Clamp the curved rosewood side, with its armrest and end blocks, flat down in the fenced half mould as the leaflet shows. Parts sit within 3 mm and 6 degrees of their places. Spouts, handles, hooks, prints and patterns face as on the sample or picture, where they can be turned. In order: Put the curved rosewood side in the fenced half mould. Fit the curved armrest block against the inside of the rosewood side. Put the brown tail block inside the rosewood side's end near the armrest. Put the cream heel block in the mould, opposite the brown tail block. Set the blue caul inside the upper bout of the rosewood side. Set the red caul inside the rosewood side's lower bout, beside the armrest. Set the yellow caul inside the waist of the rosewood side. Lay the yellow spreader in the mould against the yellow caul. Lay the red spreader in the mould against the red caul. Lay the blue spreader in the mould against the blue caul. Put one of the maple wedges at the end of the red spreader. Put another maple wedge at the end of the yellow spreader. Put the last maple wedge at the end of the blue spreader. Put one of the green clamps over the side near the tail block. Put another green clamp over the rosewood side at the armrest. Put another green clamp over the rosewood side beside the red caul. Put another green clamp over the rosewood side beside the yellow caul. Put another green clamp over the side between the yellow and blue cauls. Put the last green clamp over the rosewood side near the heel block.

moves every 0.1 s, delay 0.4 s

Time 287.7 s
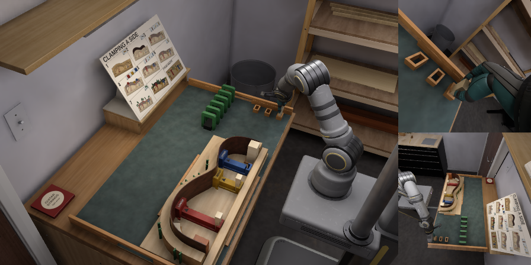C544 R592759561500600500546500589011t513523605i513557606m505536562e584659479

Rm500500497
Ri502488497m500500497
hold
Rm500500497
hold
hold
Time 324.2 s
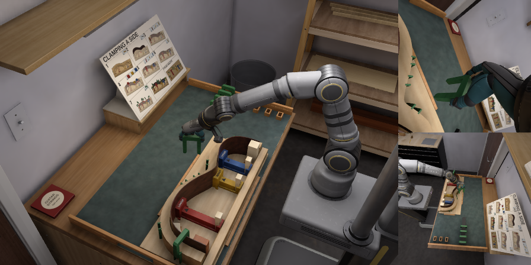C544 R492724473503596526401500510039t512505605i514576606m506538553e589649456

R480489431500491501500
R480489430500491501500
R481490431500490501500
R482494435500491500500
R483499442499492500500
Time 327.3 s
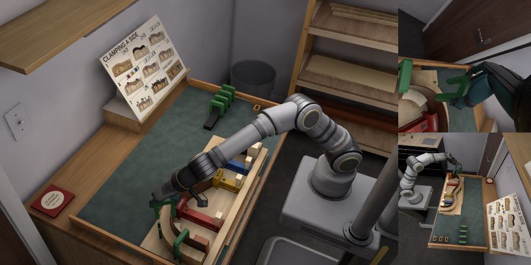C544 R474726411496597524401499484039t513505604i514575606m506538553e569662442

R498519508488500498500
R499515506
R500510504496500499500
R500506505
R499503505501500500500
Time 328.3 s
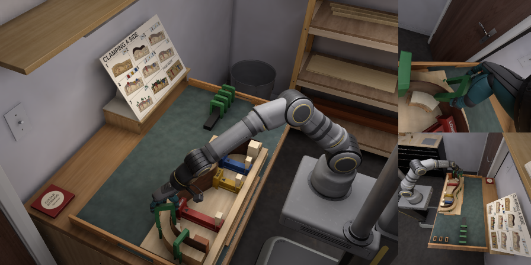C544 R473738416500600501401500486039t513505604i514575606m506538553e566664449

R501505492511500502500
R500507496
R500508499
R500508500
hold
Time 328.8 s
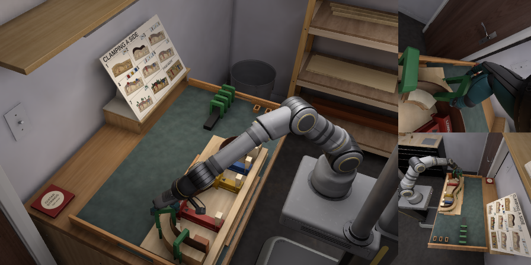C544 R473738412495597523401499486039t513504604i514575606m506538553e567664439

hold
hold
R500510502t505532495i501469495
R500515502t506535493i502466494
R499519502
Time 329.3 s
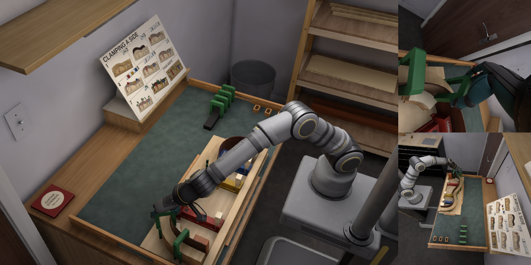C544 R473739411495596526401498486039t512505604i513575606m506538553e567665438

R499520502t505536493
R499518502t504536493
R499516502
R499513502500499500500
R500512503
hold
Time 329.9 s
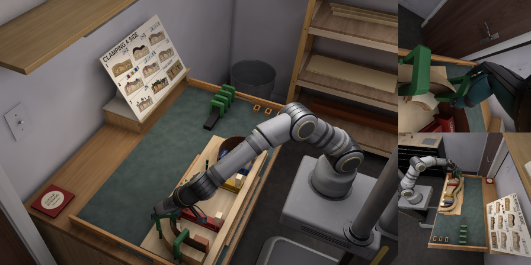C544 R473743411495596526401498486039t513504604i512575605m506538553e566666437

Rt503536493i504466494
hold
hold
R500505502t501519499i501482499
R500500502500500500500t501500500i499500500
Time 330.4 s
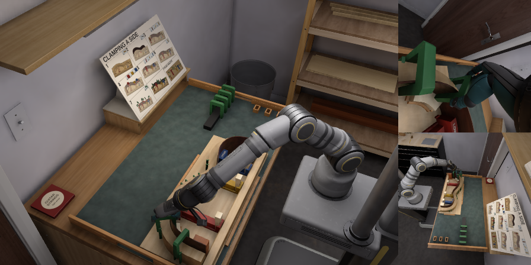C544 R473745411494596527401498485039t513504604i512575605m506538553e565667436

Rt500499500i500501500
R500499502t500499500i500501500
Rt500499500i500501500
Rt500498500i500502500
Rt500493500i501506500m500499504
Rt500495500
Rt500498500i501502500m500500505
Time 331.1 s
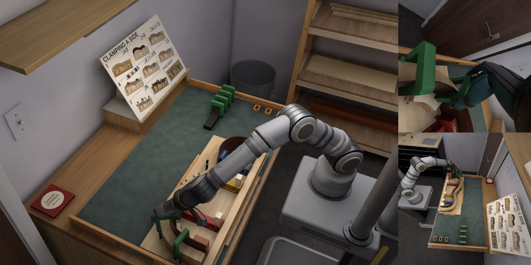C544 R473745411494596527401498485044t513501604i512577605m506538553e566666436

Rm499500506
R500496501
R500491501t500497500i500503500m500500504
R500481501t500497500i500503500m500500502
R501472502
R502467506e508489511
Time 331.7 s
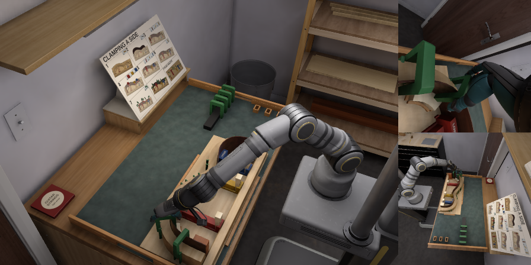C544 R473745411494596527401498485049t513497604i513582605m505537560e566666436

R504467513500501500500
R508474527500503500500
R512482540500505500500
R516492554500507499500
R519499562500507499500
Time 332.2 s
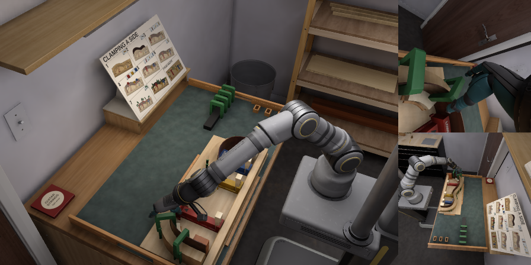C544 R474736412494596527401498485054t513494604i513585605m505537562e569662439

R520504567500508499500
R521506569500508500500
R521506570500508500500
R521506569500508499500
R521506569500508499500
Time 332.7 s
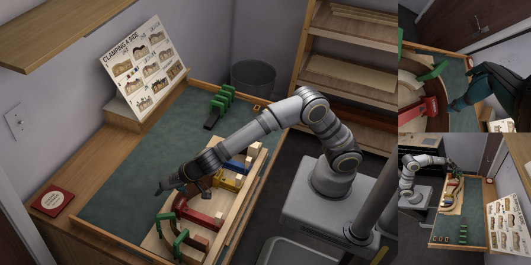C544 R479730430496596527400498492054t513494604i513585605m505537562e577655447

R521507569500509499500
R521507570500509500500
R521507569500508500500
R521506569500508500500
R521506569500508499500
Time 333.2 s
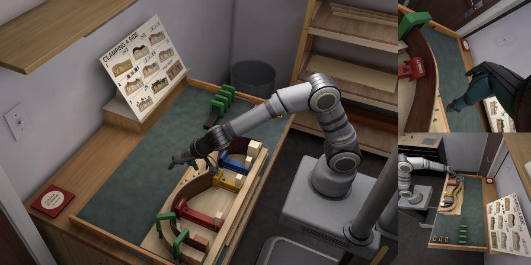C544 R488733458499596527400498503054t513494604i513585605m505537562e584651453

R520506569499508499500
R521507569500508499500
R520507569500508500500
R521506570500508500500
R521506570500508500500
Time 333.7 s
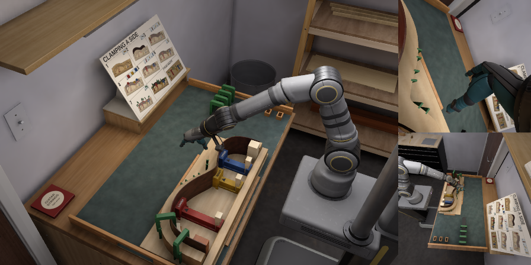C544 R497736486503596527401499515054t513494604i513585605m505537562e588650459

R521506569500508500500
R521507569500508500500
R521507569500508500500
R521507569500509500500
R520506568500508500500
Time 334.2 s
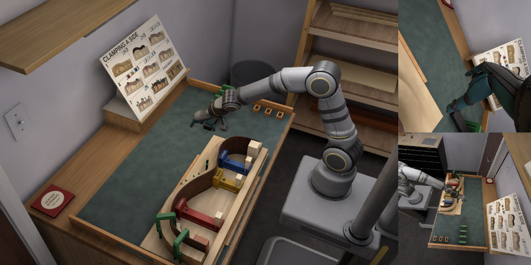C544 R505739514506596526403499526054t513494604i513585605m505537562e589652470

R519506566500508500500
R519506562500507500500e507522534
R517505553500507500500
R514504544500505500500
R509502530500504500500
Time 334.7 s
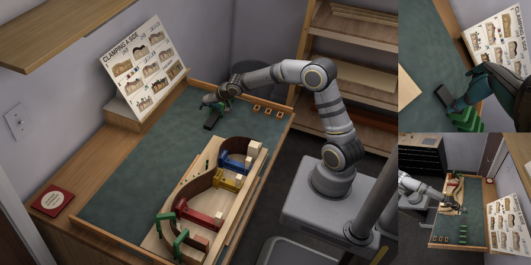C544 R514742542509597524407500537054t513494604i513585605m505537562e590659484

R506502520
R503501510
R501500505
hold
hold
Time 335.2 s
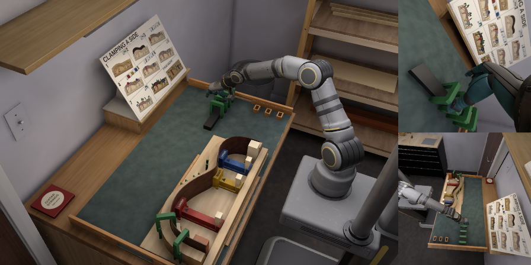C544 R520743561511597523411500545054t513494604i513585605m505537562e592666493

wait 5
R500500499
hold
hold
hold
R500503500
R500507500
R500514500
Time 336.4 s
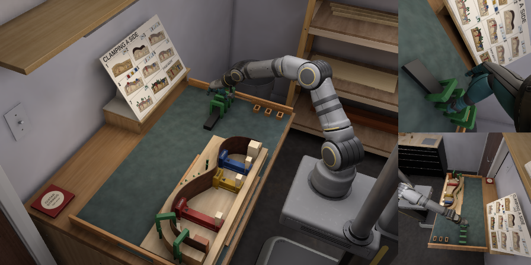C544 R520744563512597523411500545054t513494604i513585605m505537562e592666494

R500520499
R500524500
R500524500
R500520500
R500514500
R500508500
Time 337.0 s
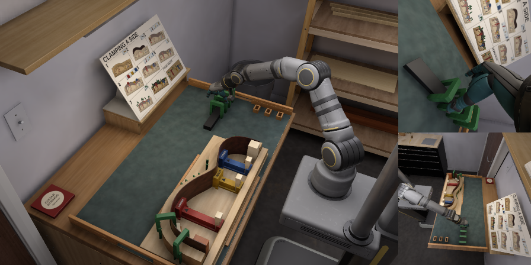C544 R520748563512597523411500545054t513494604i513585605m505537562e591668495

hold
hold
hold
Rt500505500i500496500
hold
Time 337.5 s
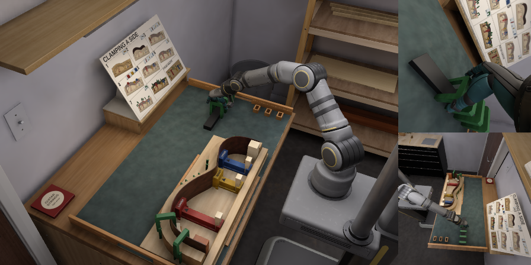C544 R520755563512597523411500545054t513494604i513585605m505537562e589671496

Rt500505500i500496500
Rt500504500i500496500
Rt500505500i500496500
Rt500505500i500496500
Rt500505500i500496500
Rt500502500i500498500
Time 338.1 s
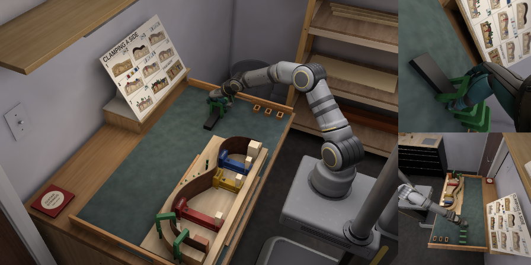C544 R520755563512597523411500545043t513501605i513578606m505537562e589671496

Rt500507501i500493501m500500498
Rt500512500i500488500m500500497
hold
Rt501512500i501488500m500500497
hold
Rm500500497
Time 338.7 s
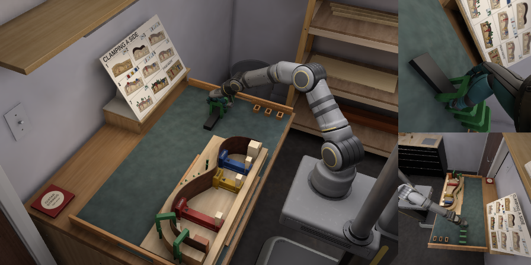C544 R520755563512597523411500545040t513503605i513576606m505537561e589671496

Rt500512500
hold
Rt500515500i501485500m500500498
R500496500t501525498i501476498m500500498
R500491500t502528497i502473497m500500498
R500481500t502529496i502472497m500500498
R500472499m500501498
R498465493i502472496
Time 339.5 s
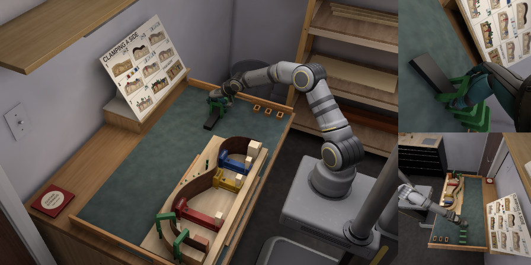C544 R520755563512597523411500545039t513504605i513575606m505537555e589671496

R496463485500501500500
R492466470500503500500
R488471456500504499500
R484476444500506499500
R483480437500506500500
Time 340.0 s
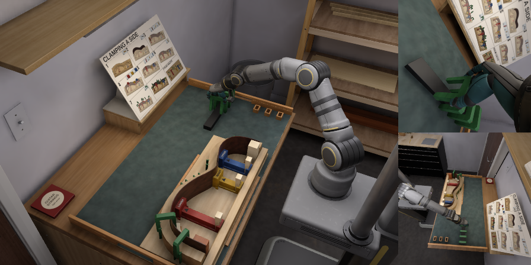C544 R520745561511597523411500545039t513505605i513575606m505538553e591666493

R482483434500507500500
R483485433500507500500
R482485433500507500500
R482485433500507500500
R482485433500507500500
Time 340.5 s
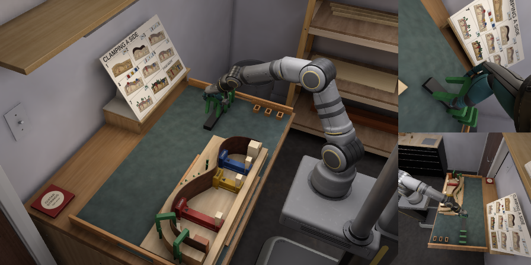C544 R514735539513597522414500552039t513505605i513575605m505538553e588655475

R483486433499507500500e502494478
R482486433499507500500
R482486433499507500500
R482485433500507500500
R482485433500507500500
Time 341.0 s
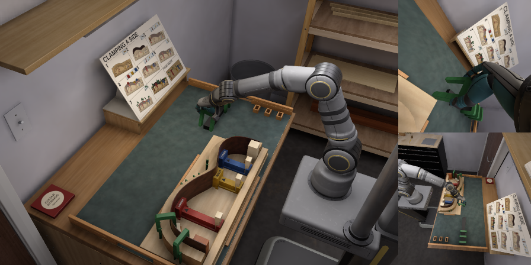C544 R506729512516596521420500560039t513505605i513575605m505538553e588650461

R482485433500507500500
R482486434500507499500
R482486434500507499500
R483487435500507500500
R484491438499506500500
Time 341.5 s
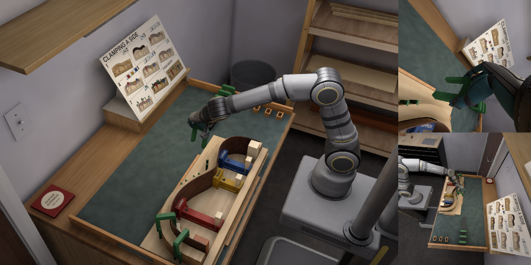C544 R499723484517597519426500568039t513505605i513575605m505538553e586650454

R486497445499505500500
R489507458500504500500
R493515471500503500500
R496517485
R498514494
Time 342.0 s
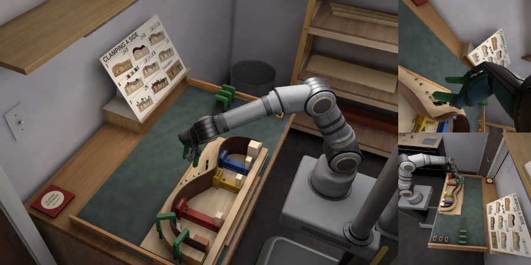C544 R492718457520597517433500574039t513505605i513575605m505538553e577655447

R500509499
hold
hold
R500500501
hold
